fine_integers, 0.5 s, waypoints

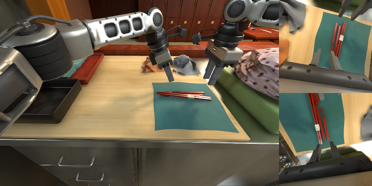R 487 -255 80, -1 0 -100, 100 -3 -1, 30. L 531 -123 65, -2 -44 -90, -100 3 0, 30. Base. Head 0 40. Camera 125 0 315, 77 0 -64, 0 -100 0
48670,-25463,7957,-22516,-21845,65,2994,53127,-12285,6458,19391,-19954,4403,2954,0,0,0,-5,6965

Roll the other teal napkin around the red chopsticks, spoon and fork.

54670,-25479,3491,-22580,-21905,-24,2994,55305,-10032,3529,20244,-20858,3066,2954,7,-1,0,0,6972
